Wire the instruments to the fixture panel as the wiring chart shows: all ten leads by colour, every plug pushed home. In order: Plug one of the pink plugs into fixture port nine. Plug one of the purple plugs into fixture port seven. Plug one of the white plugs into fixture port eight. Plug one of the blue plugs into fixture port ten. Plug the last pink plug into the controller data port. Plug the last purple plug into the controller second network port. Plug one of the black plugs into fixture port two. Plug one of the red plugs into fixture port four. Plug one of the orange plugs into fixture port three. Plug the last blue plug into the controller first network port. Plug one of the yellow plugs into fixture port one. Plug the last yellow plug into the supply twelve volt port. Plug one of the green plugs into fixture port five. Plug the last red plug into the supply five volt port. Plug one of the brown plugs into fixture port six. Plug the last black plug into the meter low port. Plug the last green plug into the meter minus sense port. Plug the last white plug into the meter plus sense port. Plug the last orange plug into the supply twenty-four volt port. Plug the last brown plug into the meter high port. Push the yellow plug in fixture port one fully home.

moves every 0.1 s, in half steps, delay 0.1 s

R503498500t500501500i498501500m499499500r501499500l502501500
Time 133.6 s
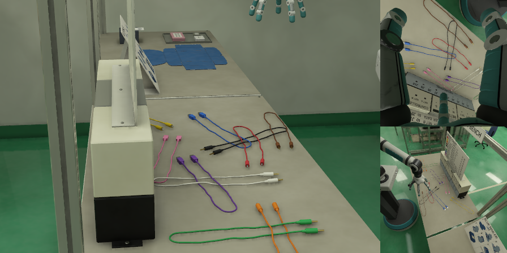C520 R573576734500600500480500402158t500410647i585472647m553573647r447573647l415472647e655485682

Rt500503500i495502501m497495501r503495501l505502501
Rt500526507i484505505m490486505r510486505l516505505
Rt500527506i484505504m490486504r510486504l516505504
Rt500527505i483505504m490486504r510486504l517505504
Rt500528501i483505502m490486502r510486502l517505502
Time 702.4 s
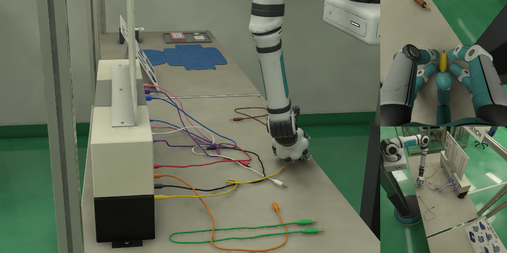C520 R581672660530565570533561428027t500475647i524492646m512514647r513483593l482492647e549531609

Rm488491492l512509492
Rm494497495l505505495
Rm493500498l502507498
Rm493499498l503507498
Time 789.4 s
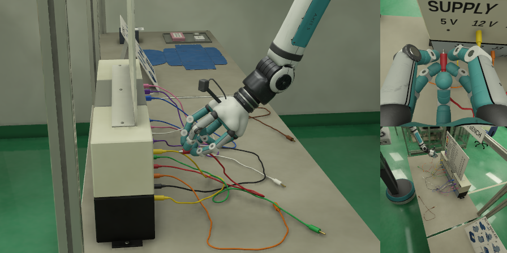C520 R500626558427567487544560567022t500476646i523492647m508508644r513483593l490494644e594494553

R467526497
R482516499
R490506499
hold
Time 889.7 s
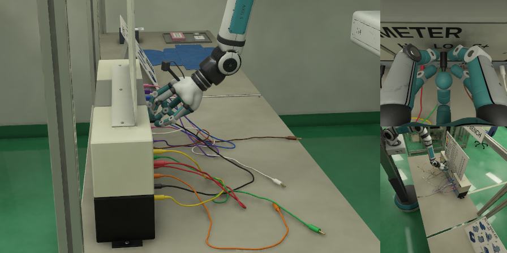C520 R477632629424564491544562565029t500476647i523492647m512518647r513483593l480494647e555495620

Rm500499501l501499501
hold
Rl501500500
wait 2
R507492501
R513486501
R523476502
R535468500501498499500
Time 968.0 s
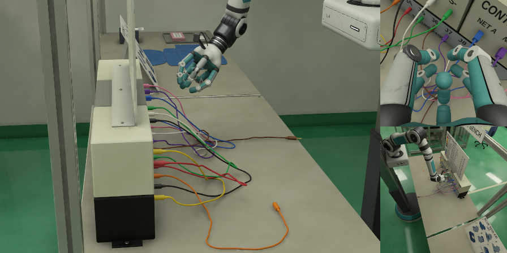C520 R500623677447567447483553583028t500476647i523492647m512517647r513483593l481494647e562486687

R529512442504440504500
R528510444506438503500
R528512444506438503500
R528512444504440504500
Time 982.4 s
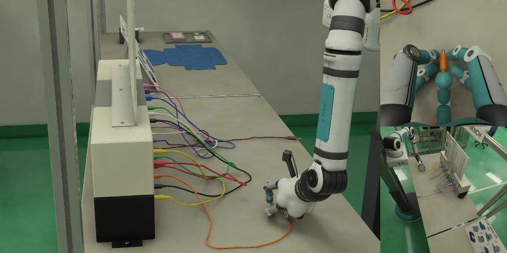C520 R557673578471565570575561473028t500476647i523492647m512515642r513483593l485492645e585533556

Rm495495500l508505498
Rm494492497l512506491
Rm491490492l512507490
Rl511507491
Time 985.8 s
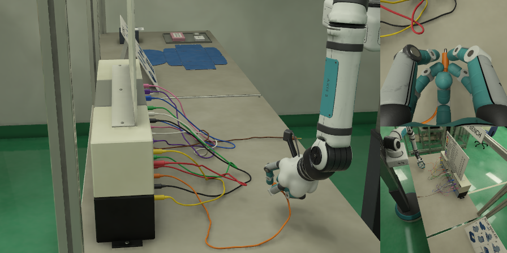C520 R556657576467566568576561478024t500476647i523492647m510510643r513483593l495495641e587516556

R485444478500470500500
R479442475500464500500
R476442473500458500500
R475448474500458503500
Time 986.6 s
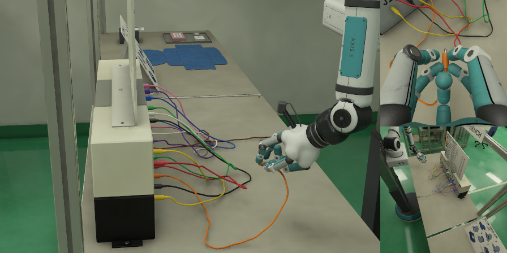C520 R546637565439566545578561516024t500476647i523492647m510510643r513483593l495495641e593496558

R500496500
hold
hold
B500499500
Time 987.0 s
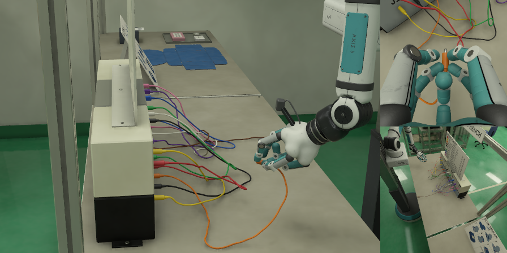C520 R546636564438566543577561518024t500476647i523492647m510510643r513483593l495495641e593496558

B500492500
B499480500
B498466500
B497454499
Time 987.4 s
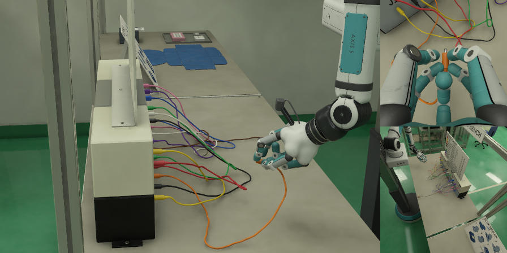C520 R546637569438565544577561518024t500476647i523492647m510510643r513483593l495495641e592495567

B497445499
B497441500
B497440500
B497443499
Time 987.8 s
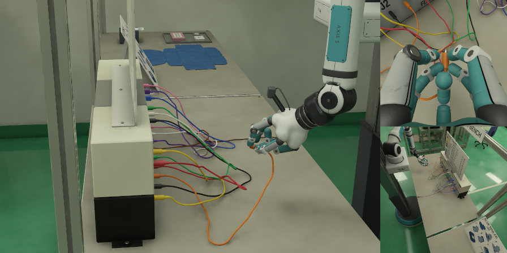C520 R544636595438566543577561518024t500476647i523492647m510510643r513483593l495495641e590496592

B498450499
B498460500
B499472500
B499486500
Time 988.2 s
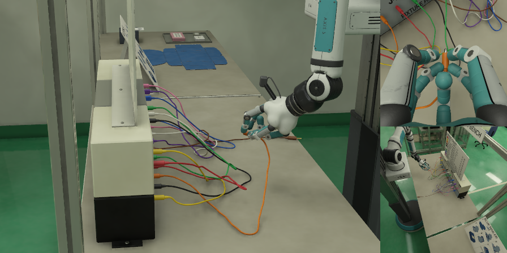C520 R542636614438566544577561518024t500476647i523492647m510510643r513483593l495495641e589496607

hold
hold
hold
hold
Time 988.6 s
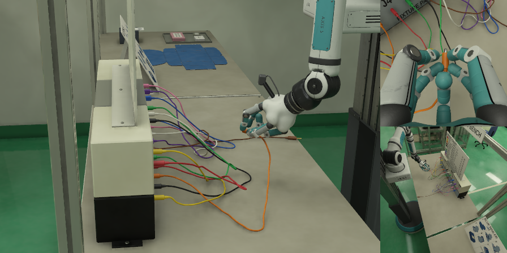C520 R542637616438566544577561518024t500476647i523492647m510510643r513483593l495495641e589496610

hold
hold
hold
R501498501
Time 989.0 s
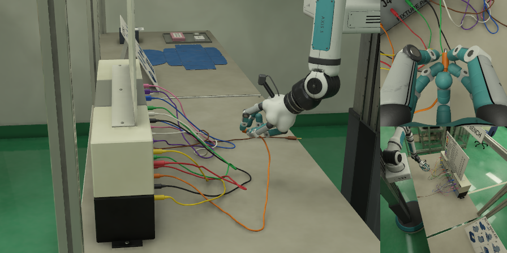C520 R542636617438566544577561518024t500476647i523492647m510510643r513483593l495495641e589496610

hold
hold
R496494499500496500500
R486490495500492500500
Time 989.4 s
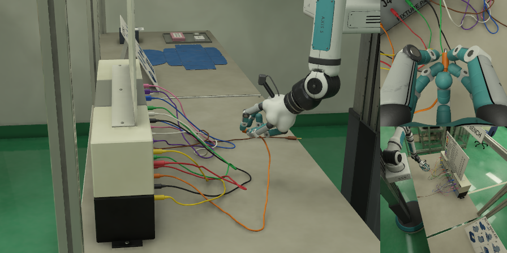C520 R542636616438566543577561519024t500476647i523492647m510510643r513483593l495495641e588495611

R471480487500484500500
R455472478500474500500
R442464471499466501500
R431456466499462501500
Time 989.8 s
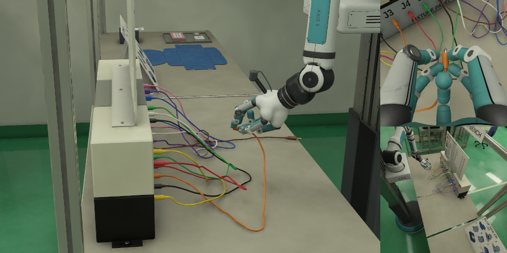C520 R534632612433566534574560530024t500476647i523492647m510510643r513483593l495495641e586492613

R424458465500460500500
R422464463500458500500
R419474463497460500500
R418486465497464500500
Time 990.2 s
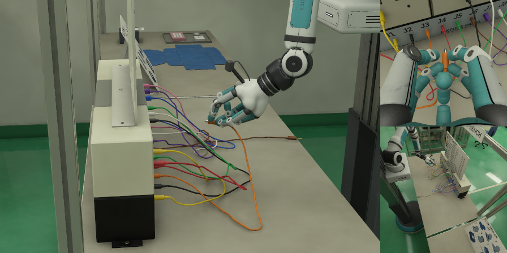C520 R515624602426566510560560552024t500476647i523492647m510510643r513483593l495495641e577485622

R418500465499468499500
R418510468499472499500
R424520473499478499500
R436528481500484500500
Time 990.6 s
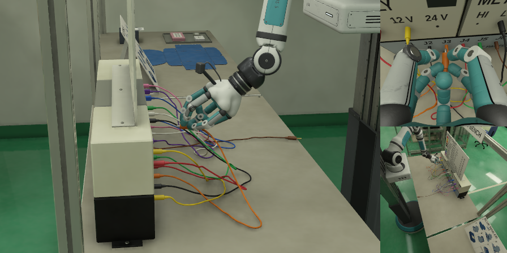C520 R499625594426567495550560562024t500476647i523492647m510510643r513483593l495495641e570487626

R451530488500490500500
R464526494
R477518498497498500500
R487510502
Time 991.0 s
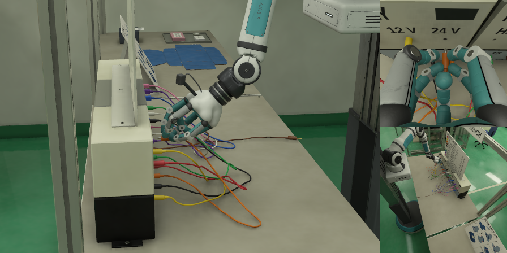C520 R488632591426567491546560565024t500476647i523492647m510510643r513483593l495495641e562496627

R496502502
hold
R501498501
hold
hold
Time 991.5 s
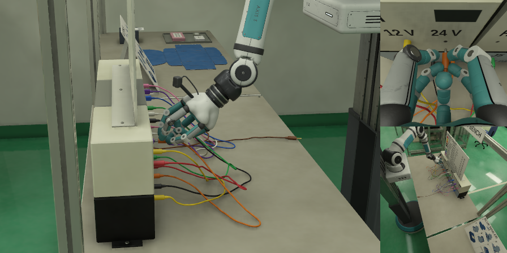C520 R487632591426567490546560565024t500476647i523492647m510510643r513483593l495495641e561497627

R500498503
R497496503
R493496502501498499500
R489498500500498497500
R487498502
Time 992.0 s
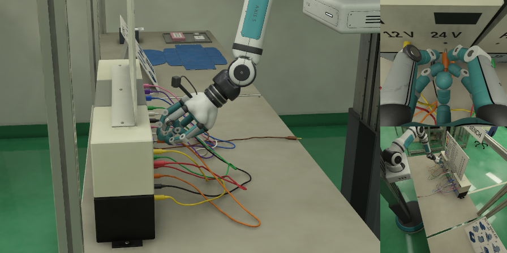C520 R485632591427568490546559566024t500476647i523492647m510510643r513483593l495495641e560497628

R490498502
R492496500
R494496500
R497496503
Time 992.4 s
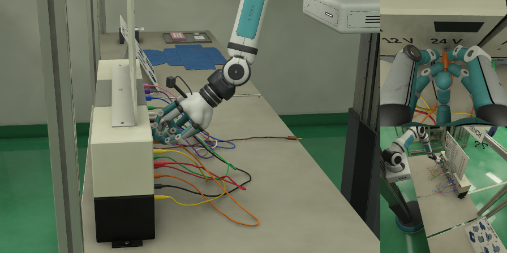C520 R483632591427568490547559566024t500476647i523492647m510511643r513483593l495496641e560497629

hold
hold
R499496501
hold
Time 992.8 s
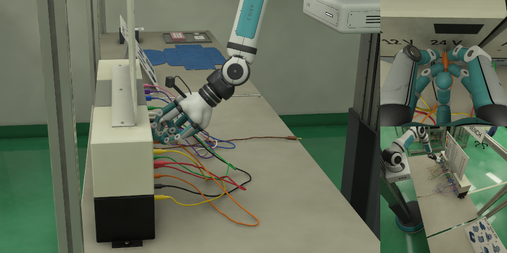C520 R483632591427568490547559566024t500476647i523492647m510511643r513483593l495496641e559497629

R496494502
R493492502
R493492502
R493494502
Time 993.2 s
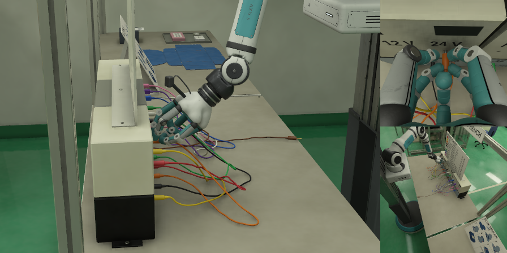C520 R482632591428568490547559566024t500476647i523492647m509511643r513483593l494497641e559497629

hold
hold
hold
hold
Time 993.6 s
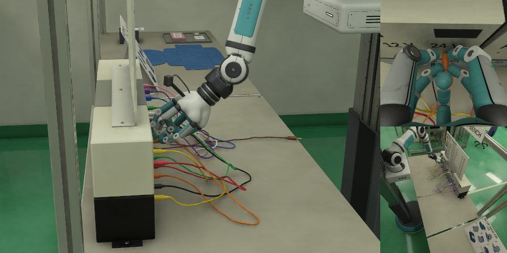C520 R482631591428568490547559566024t500476647i523492647m509512643r513483593l494497641e559497629

R494494500
hold
R493492502
R493494502
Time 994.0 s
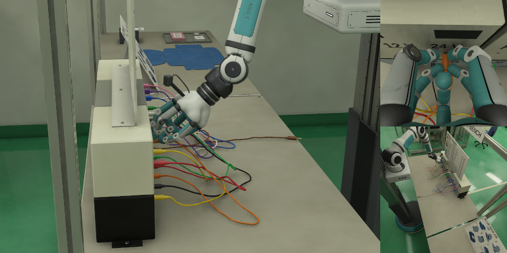C520 R482631591428568490547559566024t500476647i523492647m509512643r513483593l493498641e559497629

hold
hold
hold
Rm504506500l493498501
hold
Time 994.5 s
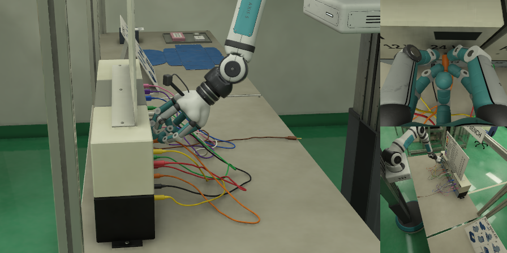C520 R481631591428568490547559566025t500476647i523492647m510512643r513483593l493498641e559497629

Rm504506500l493497501
Ri501500500m504506500l493497500
Rt500500499i503500501m502502500l492497501
Ri504500501l492498502
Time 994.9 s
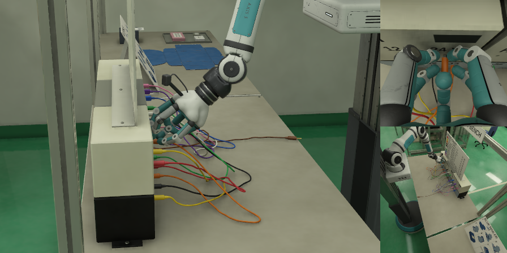C520 R481631591427568490547559566030t500476646i522493646m514519643r513483593l484494642e559497630

Ri504500501m499499500
Rt500499501i505499501m499499500
Ri504498501l499500500
Ri503497502
Ri502496502
Ri501495502
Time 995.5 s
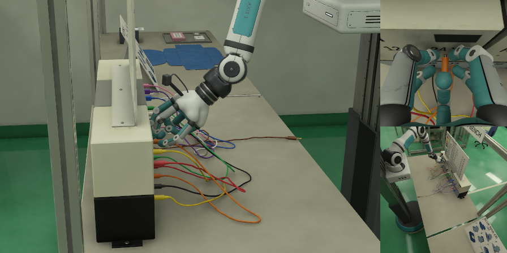C520 R481631591427568490547559566030t500476647i524493647m514518643r513483593l479493643e559497629

Ri500495501
R503500503i499495501
R507502504500500503500i500495500
R514504505500500506500i500497500
R519506506499502507500i501501500m500500501l500500501
R517504508i500504499m499499502l501500502
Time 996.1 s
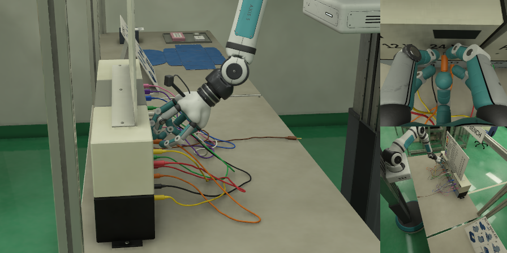C520 R482632591426567490545560565030t500475647i523488647m514518643r513483593l479493643e560498629

R513502507500502503500m498498502l503501502
Rm498498502l502500502
hold
hold
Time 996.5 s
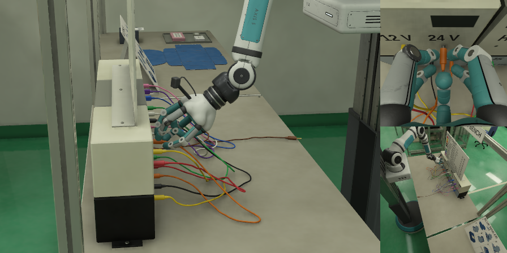C520 R485633592424565491545562565028t500475647i523492646m512517646r513483593l480494646e560498627

hold
Rm495493499l507503500
Rm495493498l508503499
Rm494492498l509503498
Rm493491496l511503495
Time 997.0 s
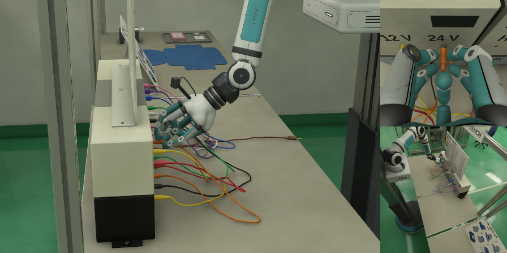C520 R485633592424565491545562565023t500475647i523492646m508511645r513483593l486496646e560499627

R503498503499500501500m493491495l511503495
Rm493491494l511504494
Rm492490493l511505494
R500498503m492491493
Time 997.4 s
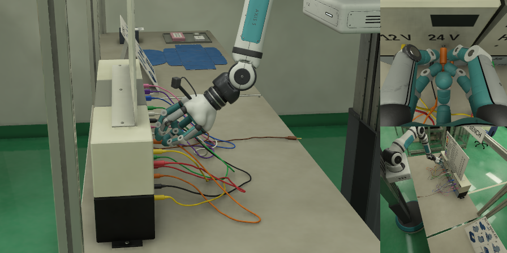C520 R485633592424564491544562565020t500475647i523492646m506506644r513483593l491496644e560499627

hold
hold
R497494503
R494490503
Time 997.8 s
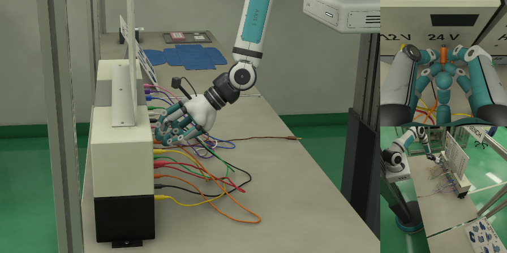C520 R485633592424564491545562565020t500475647i523492646m506505644r513483593l491496645e560499627

R492488503
R490490502
R486492501
R484492499
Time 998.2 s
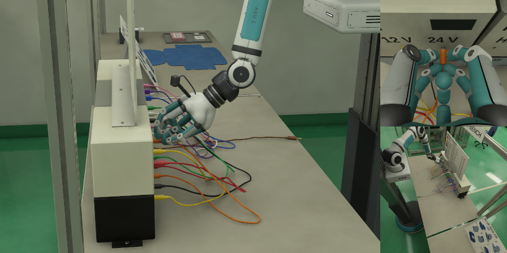C520 R484631592424565491545562565020t500475647i523492646m504506644r513483593l491498645e560498628

hold
hold
Rm494489492
hold
Rl512502494
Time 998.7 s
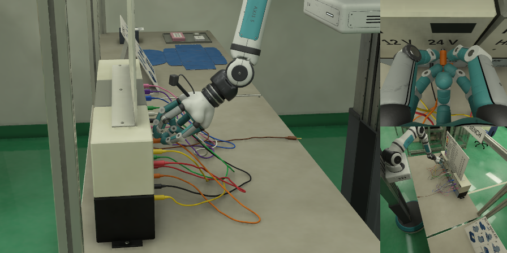C520 R484631592424565491545562565020t500475647i523492646m504508644r513483593l490499645e560498628

R486494501
R482494499
R480494498
R480494498
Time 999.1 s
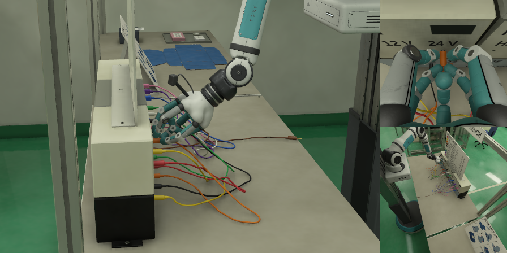C520 R483631592424565491545562565021t500475647i523492646m504508645r513483593l490500645e560498628

R486496501
hold
R493498502
R496502502
R497502503
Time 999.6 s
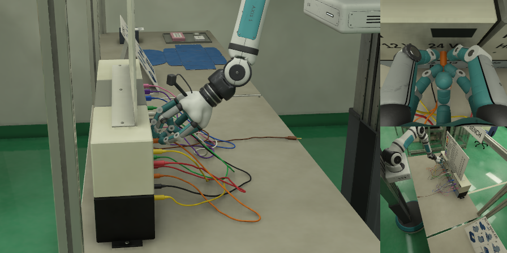C520 R482631592424565491545562565021t500475647i523492646m504508645r513483593l490499645e560498628

R496498502
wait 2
Rm504506501l493498501
hold
Rm505505500l493497500
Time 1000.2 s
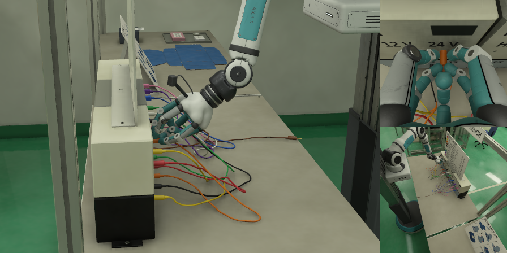C520 R482631591424564491545562564022t500475647i523492646m506508644r513483593l489498645e560498628

Rm505505500l494497500
Rm505506500l493497500
Rm503505501
Rm501503502l498499501
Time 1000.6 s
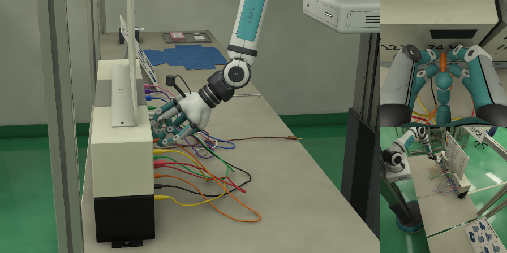C520 R481631592424564491545562564027t500475647i523492646m511514644r513483593l482495645e559498628

hold
Rm499500501l501500501
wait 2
R506492503
R510486504
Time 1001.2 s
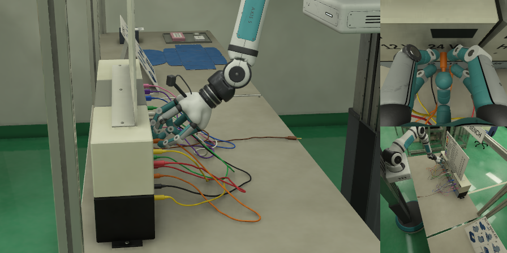C520 R482631591424564491544562564029t500475647i523492646m512517646r513483593l480494646e560498628

R521476506
R534468507501500499500
R550464514500506497500
R563464523500512497500
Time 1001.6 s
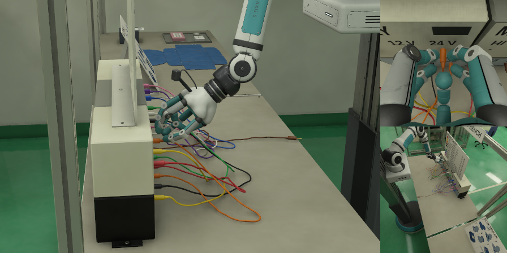C520 R486627592424565491545562565029t500475647i523492646m512517646r513483593l480494646e562493628

R573468533501520499500
R581474542500530500500
R583484552500540500500
R579494559500548500500
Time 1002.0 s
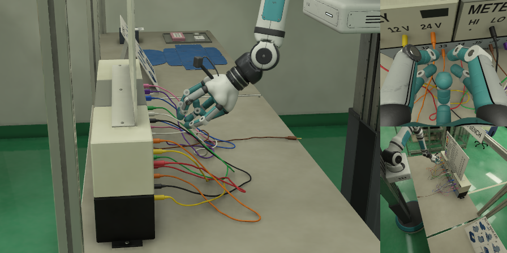C520 R503620600424565504556562555028t500475647i523492646m512517646r513483593l480494646e573483626

R576500562500554500500
R573504562501558499500
R573508562501560499500
R570510562503560500500
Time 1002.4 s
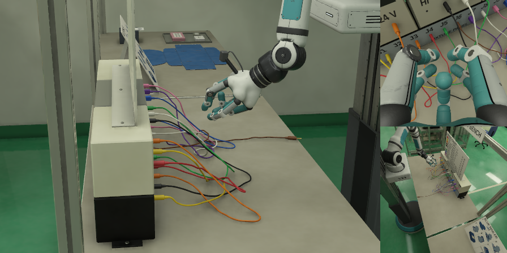C520 R519620614432566533574561529028t500475647i523492646m512517646r513483593l480494646e579483622

R565514563503560500500
R559518566500560500500
R553520566500560500500
R551520566500562500500
